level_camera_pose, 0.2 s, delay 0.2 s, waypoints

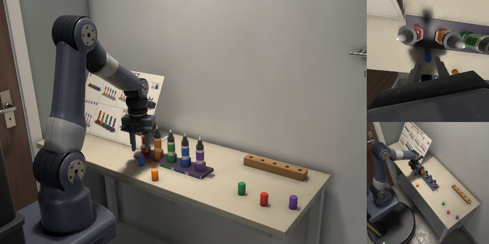R -173 624 1350, 0 100 0, 98 0 -22, 39. Base. Camera 693, -1 37 93, 100 3 0
R457656588500600500598500478039 B500500500

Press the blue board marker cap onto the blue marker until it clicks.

R457658587
